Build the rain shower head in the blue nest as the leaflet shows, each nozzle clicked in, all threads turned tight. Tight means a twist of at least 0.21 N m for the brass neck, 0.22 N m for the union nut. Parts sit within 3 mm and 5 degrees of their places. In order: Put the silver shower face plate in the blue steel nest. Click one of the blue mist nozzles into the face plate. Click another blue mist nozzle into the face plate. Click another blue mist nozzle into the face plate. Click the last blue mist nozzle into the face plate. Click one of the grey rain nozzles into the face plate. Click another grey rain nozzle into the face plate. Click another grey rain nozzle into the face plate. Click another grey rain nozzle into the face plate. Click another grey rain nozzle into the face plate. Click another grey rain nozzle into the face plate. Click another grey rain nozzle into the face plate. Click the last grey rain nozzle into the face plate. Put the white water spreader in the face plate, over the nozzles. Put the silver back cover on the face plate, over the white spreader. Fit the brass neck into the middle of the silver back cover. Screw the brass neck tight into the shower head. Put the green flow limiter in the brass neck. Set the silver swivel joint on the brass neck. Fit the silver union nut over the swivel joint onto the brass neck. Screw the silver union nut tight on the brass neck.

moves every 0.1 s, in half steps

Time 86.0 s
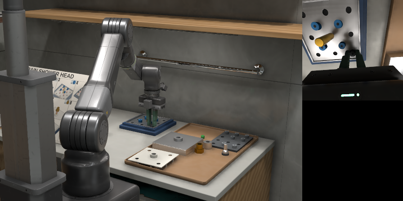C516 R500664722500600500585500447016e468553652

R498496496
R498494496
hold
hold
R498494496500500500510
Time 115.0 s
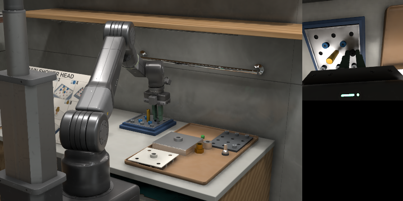C516 R507661732506599510585500447016e470556653

hold
hold
R499500498
R499504498
R501506497
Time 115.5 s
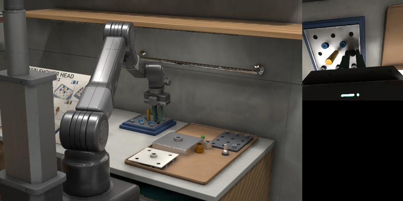C516 R507662732506599510585500447016e470556654

R501508497
R501510497
R501514497
R501516497
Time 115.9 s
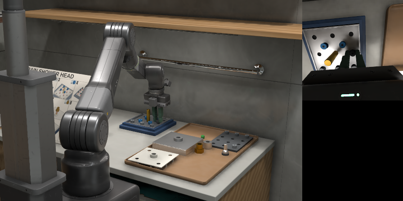C516 R507663732506599510585500447016e470557654

R501518497
hold
hold
R501502497
R501496497
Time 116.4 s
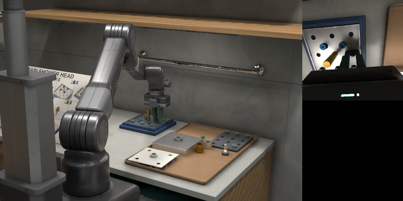C516 R507664733506599510585500447017e470558654

hold
hold
R500496496502500499510
R500496496502500499506
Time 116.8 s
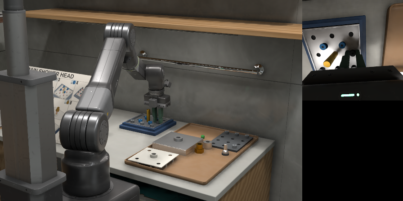C516 R507664732506599510585500447017e470557654

hold
hold
R503496497497500499500
hold
